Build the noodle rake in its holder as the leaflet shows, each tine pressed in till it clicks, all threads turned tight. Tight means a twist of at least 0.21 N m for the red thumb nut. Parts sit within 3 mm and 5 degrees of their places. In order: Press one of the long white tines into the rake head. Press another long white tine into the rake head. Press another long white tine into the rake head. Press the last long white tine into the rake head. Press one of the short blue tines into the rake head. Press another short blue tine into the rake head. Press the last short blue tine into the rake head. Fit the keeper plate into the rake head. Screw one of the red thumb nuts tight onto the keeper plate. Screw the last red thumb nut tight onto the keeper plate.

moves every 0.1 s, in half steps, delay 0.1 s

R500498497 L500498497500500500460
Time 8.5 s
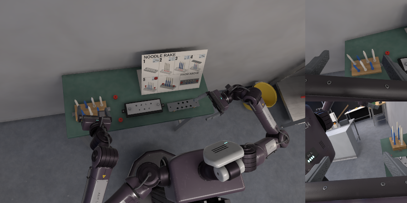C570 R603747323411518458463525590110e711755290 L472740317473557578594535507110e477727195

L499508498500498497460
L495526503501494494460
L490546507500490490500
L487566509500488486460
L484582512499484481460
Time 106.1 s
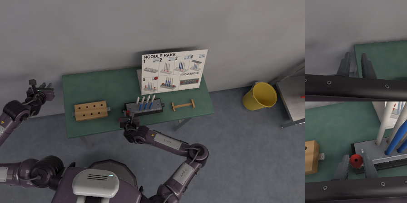C570 R517817337492564576599500510027e596743263 L407777359500564577600500500021e362743246

hold
hold
hold
hold
hold
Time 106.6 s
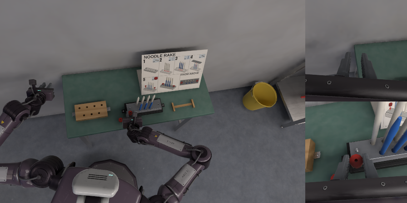C570 R519817338491564576599500511027e597742263 L407777359500564577600500500021e362743246

hold
R503500498
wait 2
R500498497
hold
R499498506
R499500523
R498500536
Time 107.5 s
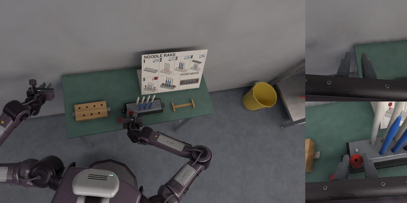C570 R519817338491564576599500511027e597742263 L407777359500564577600500500021e362743246

R496500540
R496502532
R499506516
R501510504
R502512499e493498507
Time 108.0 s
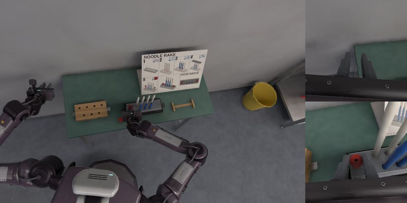C570 R518819348491564576599500511027e593744267 L407778360500564577600500500021e362743246

R500508497
R499502498
R500500497
hold
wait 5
R499500498
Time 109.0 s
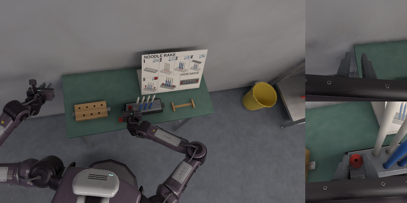C570 R518821347491564576599500511027e592743267 L407777359500564577600500500021e362743247

R499502498500500500510
R499500498500500500505
R499500498
hold
R502500496503500500500
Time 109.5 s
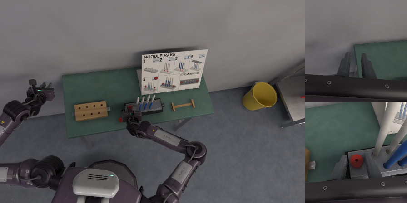C570 R518821348491564576599500511032e592743268 L407777359500564577600500500021e362743247

R506504484506500501500
R507506473507500500500
R511502475
R513500488
R506500530
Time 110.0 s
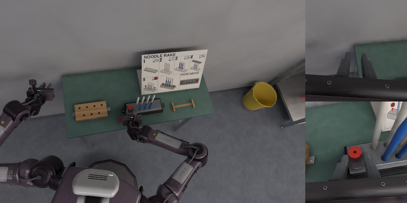C570 R520822343491561578599500511032e594743266 L407777359500564577600500500021e362743247

R495500565
R487498554
R481498511
R490498458
R503498424
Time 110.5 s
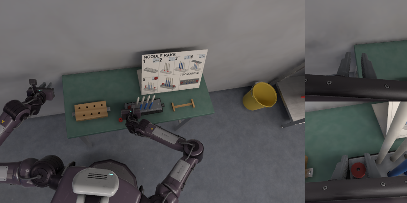C570 R517822352492562578599499511033e590744269 L407778360500564577600500500021e362743247

R514496441
R521498485
R513500540
R497500571
R487498554
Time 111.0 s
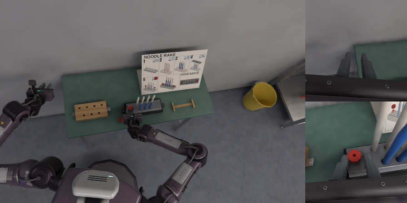C570 R519822348491561578599500512033e593743266 L407777359500564577600500500021e362743246

R480500510
R490498458e502498499
R503496424e523488484
R515496442
R520498486
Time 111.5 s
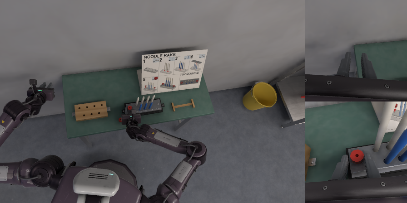C570 R518822343491562578599500511032e592743267 L407777360500564577600500500021e362743246

R512500538 L500500500
R498500570
R488502553
R483500510
R490498458
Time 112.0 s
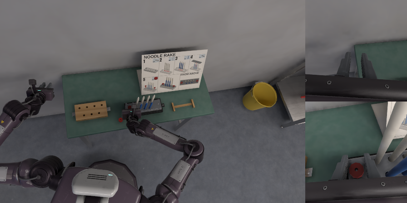C570 R517822352492562578599499511033e589744270 L407778360500564577600500500021e362743247

R503496424
R515496442
R521498485
R512500538
R497500568
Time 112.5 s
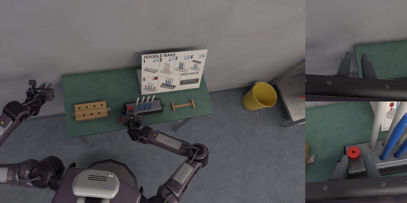C570 R519822343491561578599500512033e594742266 L407777359500564577600500500021e362743246

R489502554
R483500510
R489498457e502498499
R503496424e521488485
R515496442
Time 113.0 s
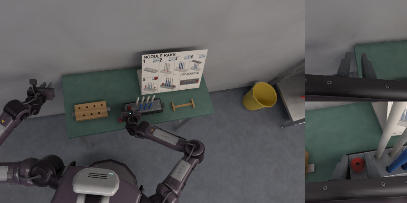C570 R517822347492562578599499511033e590744269 L407778360500564577600500500021e362743247

R521498485
R512500538
R497500571
R489502554
R483500510
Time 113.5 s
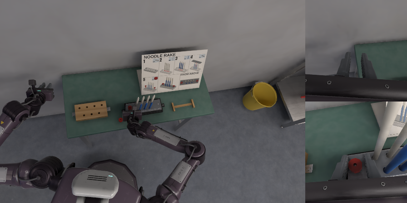C570 R518822353491562578599500512032e590743269 L407778360500564577600500500021e362743247

R489498457
R504496426
R515496442
R521496485
R512500538
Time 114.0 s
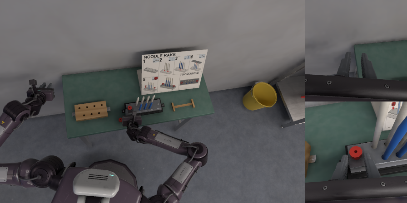C570 R519822342491561578599500511032e594742266 L407777359500564577600500500021e362743246

R496500570
R489502554
R483500510
R490498455e503498498
R504496426e526488484
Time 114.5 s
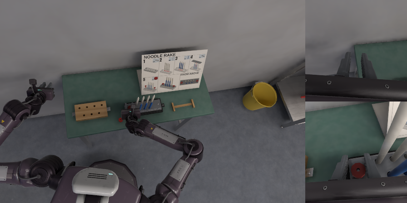C570 R517822352492562578599499511033e589744270 L407778360500564577600500500021e362743247

R515496442
R521498485
R512500538
R497500568
R488502553
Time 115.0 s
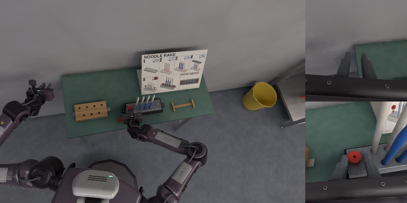C570 R519822350491561578599500512033e591742269 L407777359500564577600500500021e362743247

R481500511
R490498458
R503496424
R514496441
R521498485
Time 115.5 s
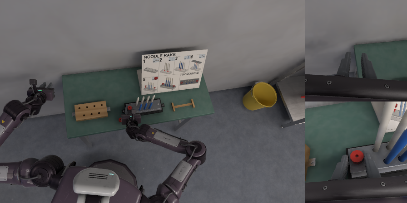C570 R518822343491561578599500511032e592743268 L407777360500564577600500500021e362743247

R512500538
R497500568e471500525
R488502553
R484500512
R490498455
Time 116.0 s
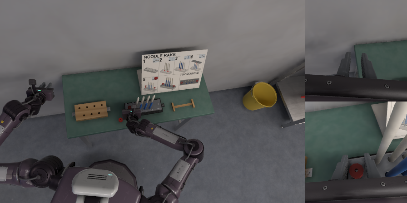C570 R517822353491562578599500511032e589742270 L407778360500564577600500500021e362743247

R503496424
R514496444
R522498487
R512500538
R497500568
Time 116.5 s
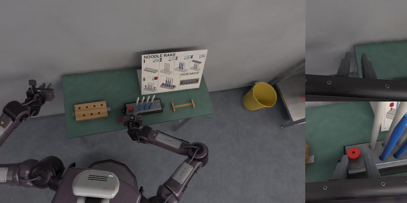C570 R519822344491561578599500512033e594741267 L407777359500564577600500500021e362743246

R488502553
R483500510
R491498457
R502496427
R505498459
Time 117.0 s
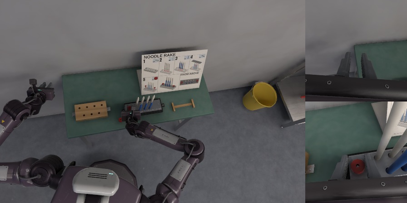C570 R517822348492561579599499511033e590743269 L407778360500564577600500500021e362743247

R506498508
R505500521
hold
hold
R502496496
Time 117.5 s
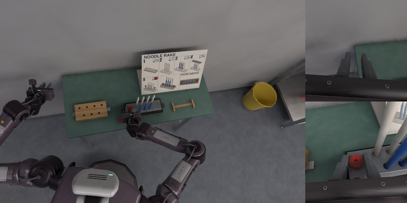C570 R518822348491562578599500511032e591742268 L407778360500564577600500500021e362743247

R502496496501498502500
R501496494501490502500
R501498494500484500500
R501498494500488500500e506484498
hold
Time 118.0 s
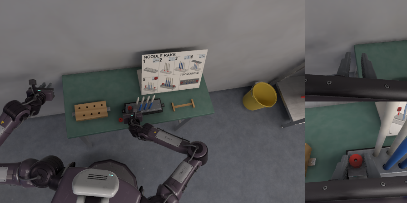C570 R518822347485561578598500519032e593740267 L407777360500564577600500500021e362743246

hold
R500500497500500500486
hold
hold
hold
R502498499500502500500
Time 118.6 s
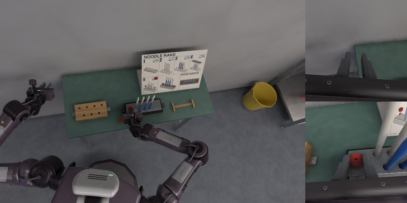C570 R518822347484561577598500520026e593739267 L407778360500564577600500500021e362743247

R503498498500512500500
R503498498500524500500
R504500499500530500500
R504500499501530502500
R504500499501530502500
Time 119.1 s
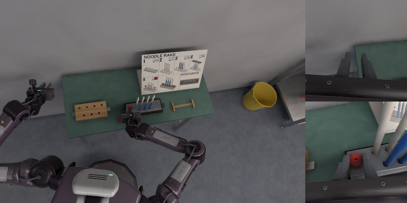C570 R518822347496562579600500505026e591743269 L407778360500564577600500500021e362743247

R504500499500530500500
R504500499500530500500
R504500499501530502500
R504498499501532502500
R504500499500530500500
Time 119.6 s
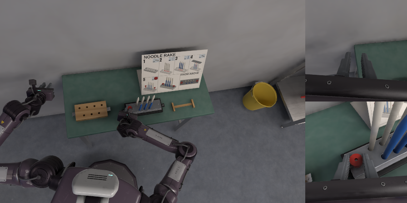C570 R519822347517561577598500479027e584758269 L407778360500564577600500500021e362743247

R505500497500518500500
hold
hold
R502498496500500500500
hold
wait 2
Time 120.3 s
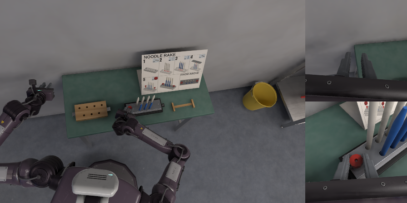C570 R519822347527561574594500466027e579766268 L407778360500564577600500500021e362743247

R502498496500500500517
hold
hold
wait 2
R495490489
R491480477501502502500
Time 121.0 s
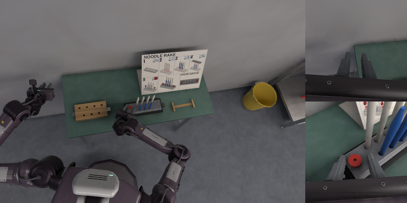C570 R519822346527561574594500465044e579767267 L407777359500564577600500500021e362743247

R489472464
R487468458500500500503
R489474464
R491486474
R484502474498498501500
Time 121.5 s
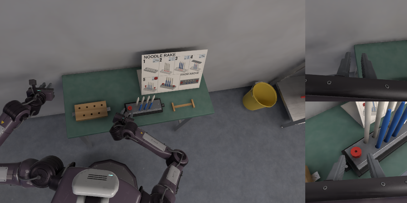C570 R516815338527561574594500465044e578775261 L407777359500564577600500500021e362743247

R473516465497498502503
R463524455496498501500
R457528450496496501500
R464524457497496502500
R476516470498498501500
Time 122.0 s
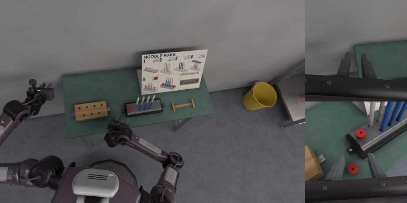C570 R507820328525564573595500468047e574781259 L407778360500564577600500500021e362743247

R487508482
hold
hold
hold
hold
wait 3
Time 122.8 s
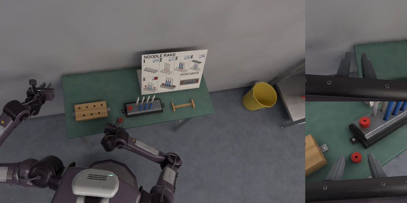C570 R504822324524565572595500468047e572782259 L407778360500564577600500500021e362743247

R503498498
hold
hold
R503508508498500501495
R506520518
R506530523
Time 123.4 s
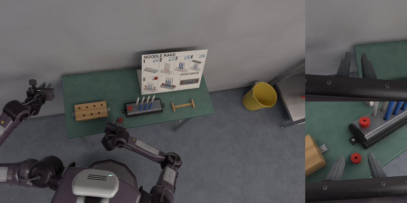C570 R505825326524565572595500468047e572780260 L407777359500564577600500500021e362743247

R506538523
R505534514
R501524502
R500512497
R502504496
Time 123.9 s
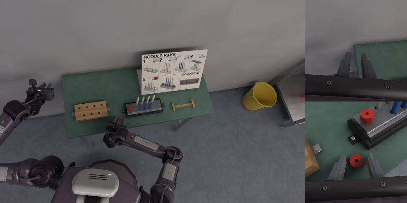C570 R505832330524565572595501468042e572774266 L407778360500564577600500500021e362743247

hold
hold
R502498499499500498460
R502498499499500498460
R500498497500500500460
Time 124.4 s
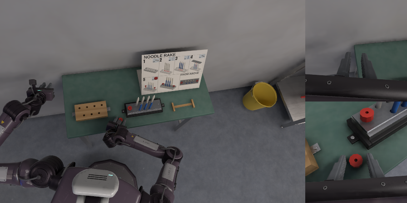C570 R505833330524566571595500468042e572775266 L407778360500564577600500500021e362743247

R500498497
R500498497500500500468
hold
R502496499
R502480499
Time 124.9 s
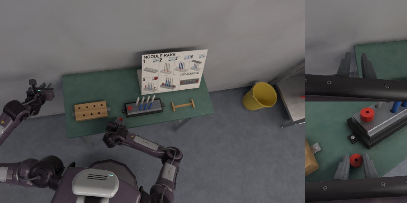C570 R505833330524566571595500468026e572775265 L407778360500564577600500500021e362743247

R503464498501498502500
R515464494501492502500
R531470492500484500500
R548478495502476499500
R560488494500470500500
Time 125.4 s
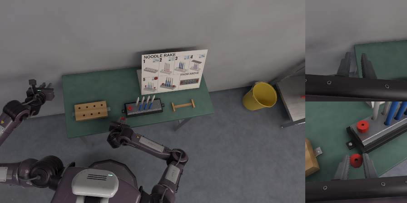C570 R510825329517566573597500477026e578773263 L407778359500564577600500500021e362743247

R567494494498466501500e584356501
R567494494498466501500e575364481
R566492497500464500500e560382467
R566490502500464500500e558422447
R566490507500466500500e560466425
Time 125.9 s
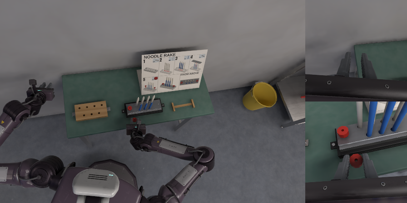C570 R528823328493566575600500509026e599738261 L407777360500564577600500500021e362743247

R565490512501466502500e554492417
R564490518501464502500e545504419
R564492521500464500500e529504437
R562492525500464500500e515504460
R558492530500466500500e510500476
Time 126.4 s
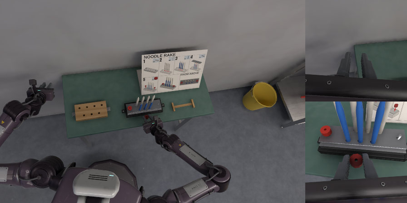C570 R546821333469566568591500541026e612734241 L407777359500564577600500500021e362743246

R556492534500466500500e500494500
R554492538500466500500
R554492538498464501500
R551492537498466501500
R547492535500468500500
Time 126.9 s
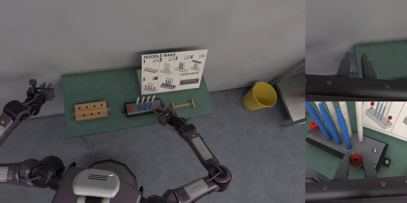C570 R562819344448566554572501569026e612733241 L407777360500564577600500500021e362743246

R542492534500470500500
R531494527500478500500
R519496516500486500500
R511498505
R504498499501498502500
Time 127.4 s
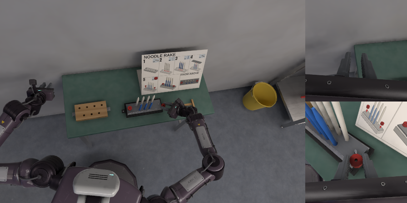C570 R570818352437566541556501583026e606733252 L407778360500564577600500500021e362743246

R500498497
hold
hold
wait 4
R486498505
R474498511
